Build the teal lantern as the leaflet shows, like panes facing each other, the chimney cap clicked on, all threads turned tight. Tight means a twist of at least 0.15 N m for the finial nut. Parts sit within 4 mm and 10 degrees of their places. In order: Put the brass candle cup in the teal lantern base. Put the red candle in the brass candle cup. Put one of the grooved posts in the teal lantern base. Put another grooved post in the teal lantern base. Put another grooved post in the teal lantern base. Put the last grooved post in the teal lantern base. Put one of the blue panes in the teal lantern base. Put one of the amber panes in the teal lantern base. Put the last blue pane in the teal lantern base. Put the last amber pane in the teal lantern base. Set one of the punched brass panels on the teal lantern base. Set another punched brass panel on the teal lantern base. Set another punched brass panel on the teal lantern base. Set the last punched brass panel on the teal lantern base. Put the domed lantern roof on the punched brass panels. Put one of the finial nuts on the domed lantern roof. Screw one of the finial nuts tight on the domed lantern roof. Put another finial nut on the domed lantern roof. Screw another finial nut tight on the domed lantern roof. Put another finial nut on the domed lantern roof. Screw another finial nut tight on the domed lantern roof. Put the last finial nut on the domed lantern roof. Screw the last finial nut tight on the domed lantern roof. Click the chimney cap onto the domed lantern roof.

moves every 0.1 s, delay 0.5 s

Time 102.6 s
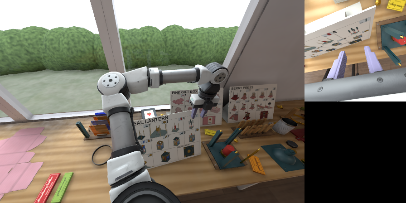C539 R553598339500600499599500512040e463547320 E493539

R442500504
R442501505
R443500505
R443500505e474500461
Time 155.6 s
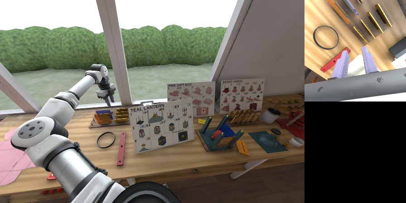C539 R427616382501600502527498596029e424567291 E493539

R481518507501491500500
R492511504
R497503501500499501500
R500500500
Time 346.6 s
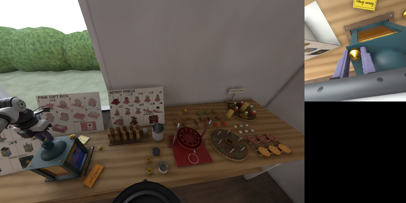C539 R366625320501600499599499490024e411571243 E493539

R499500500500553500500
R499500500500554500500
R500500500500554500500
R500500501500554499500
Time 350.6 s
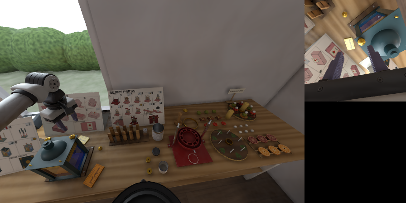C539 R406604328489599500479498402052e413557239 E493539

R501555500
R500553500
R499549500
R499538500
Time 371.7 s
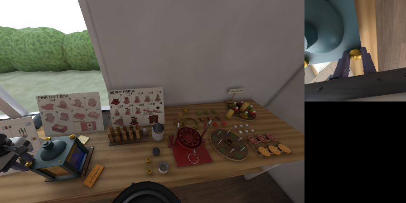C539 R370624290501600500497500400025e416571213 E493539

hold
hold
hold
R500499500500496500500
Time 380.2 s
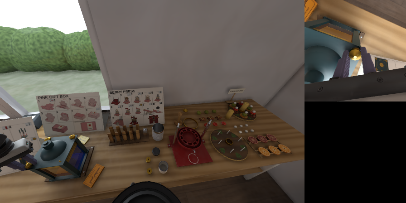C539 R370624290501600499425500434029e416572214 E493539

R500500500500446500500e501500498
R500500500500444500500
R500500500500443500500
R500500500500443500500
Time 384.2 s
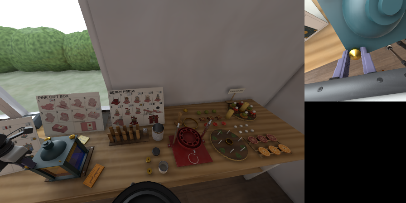C539 R370625290501600500599499483025e417568213 E493539

R500500500500553499500
R500500500500553500500
R500500500500553500500
R500501500500549500500
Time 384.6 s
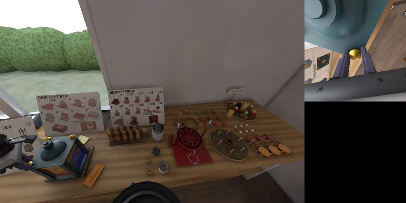C539 R370625290501600499560499420025e417569213 E493539

R500501500500532500500
hold
R500500500500503500500
hold
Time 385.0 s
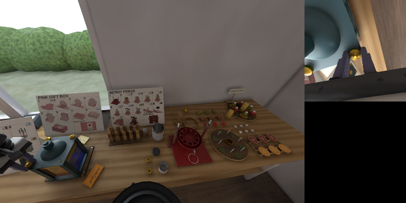C539 R370625290501600500489500401024e416571214 E493539

hold
R500500500500500500513
hold
hold
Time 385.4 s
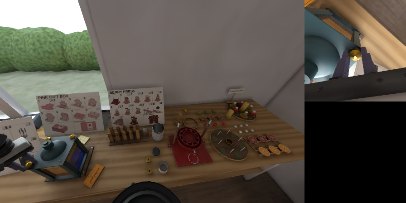C539 R370625290501600499446500416025e416572214 E493539

hold
hold
hold
R500489500
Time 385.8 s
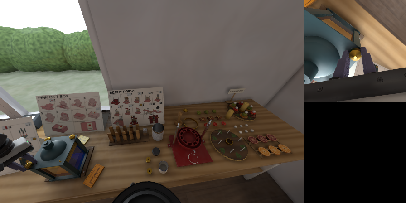C539 R371625290501600499445500416031e416572214 E493539

R501475500
R502460501
R505453503500501500514
R515452508500503500500
R527458514499506500500
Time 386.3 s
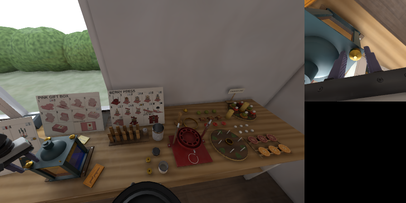C539 R371623290501600499445500416038e416571214 E493539

R539472520498509500500
R546486524498511500500
R549496526498512500500
R549499526498512499500
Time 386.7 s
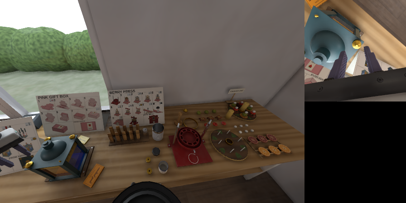C539 R373605291501600500444500417038e417562215 E493539

R550501526498511499500
R550503526498511499500
R550504526498512499500
R550504526498512499500
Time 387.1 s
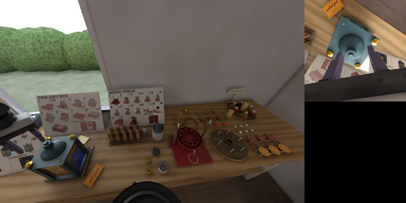C539 R391597301500600497432498426052e417557219 E493539

R550504526498511498500
R550504526498511498500
R550505526498511498500
R550505526498511498500
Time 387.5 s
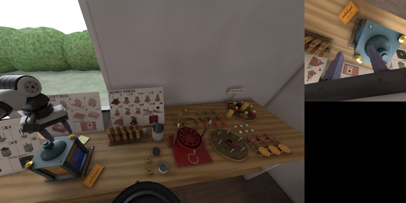C539 R412598312500600494421496439052e415555227 E493539

R550505526498512499500
R550505526499512499500
R550505525499511498500
R550505525498511498500
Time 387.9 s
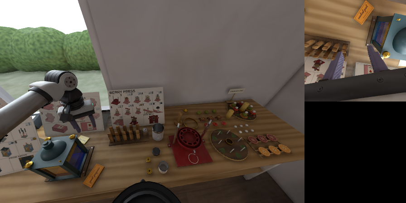C539 R432600323501600490412496453052e414554241 E493539

R549505526498511499500e514495549
R550505526498511499500
R550505526498511498500
R550505526498512498500
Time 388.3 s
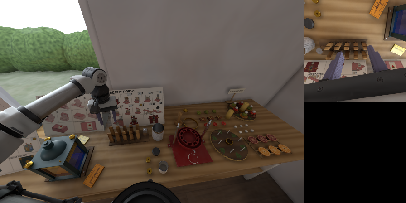C539 R453602333500599488405496468052e415554259 E493539

R549505526499512499500
R550504525499511499500
R550504525498511498500
R550505526498511498500
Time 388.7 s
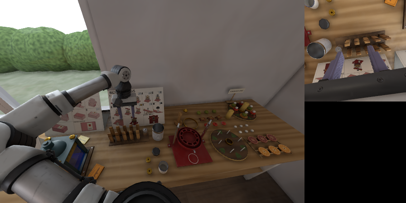C539 R474604344500599484401497484052e422553281 E493539

R549505526499512499500
R549506525499511499500
R546512524499511499500e540507533
R540523521499510499500e536511528
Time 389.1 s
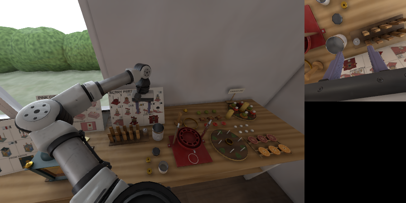C539 R494606355499598481400499501052e434555301 E493539

R526537515499506499500
R512549507
R502554503
R500551501
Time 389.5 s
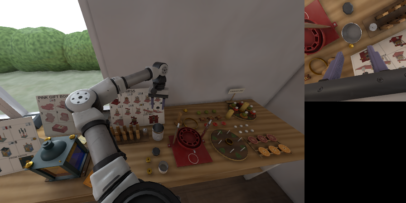C539 R512608364497598479401500515052e446557313 E493539

R500540500501500500500
R500528500
R499514500
R499505500
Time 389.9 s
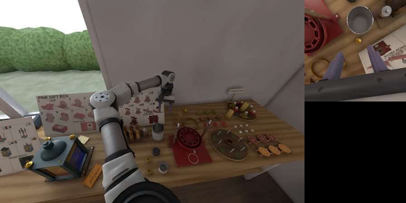C539 R522627370496597478403501522052e457567323 E493539

hold
hold
R499504500500507500492
R497509500500513500488
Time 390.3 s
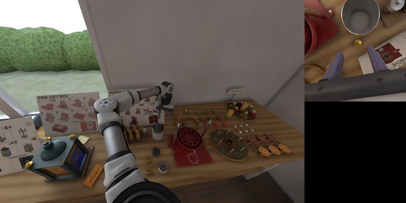C539 R522640370496598478403501522052e456573324 E493539

R497518499500511500500
R498524500
R499530500
R499533500
R500532500
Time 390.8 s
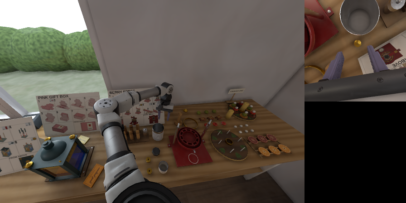C539 R521641370496598479403501526052e456574324 E493539

R499529500
R500524501
R499521501
R500518500
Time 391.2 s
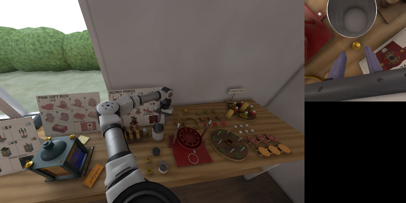C539 R521652369494598479406502535040e457580324 E493539

R500516500
R500509500
hold
hold
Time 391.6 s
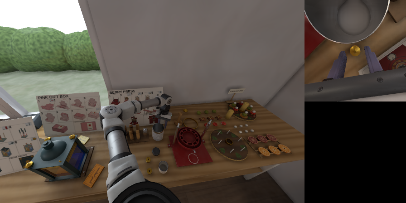C539 R520662369494598479406502535040e458585325 E493539

R500500500500500500460
hold
hold
hold
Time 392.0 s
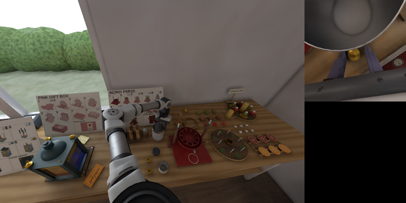C539 R520669369494598479406502535040e458588325 E493539

hold
hold
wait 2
R500488500
R500474500
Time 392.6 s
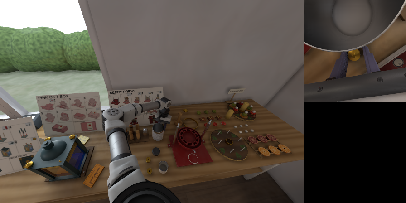C539 R520669369494598479406502535024e458588325 E493539

R500458500
R500449499
R500443500
R500442500
R501442499
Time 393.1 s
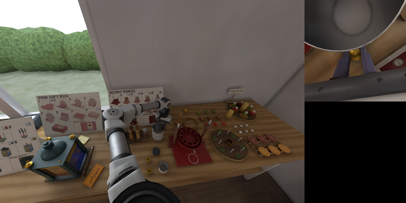C539 R521666369494598479406502535024e458585324 E493539

R501442499
R501442499
R499444498500498500500
R491453493500490500500
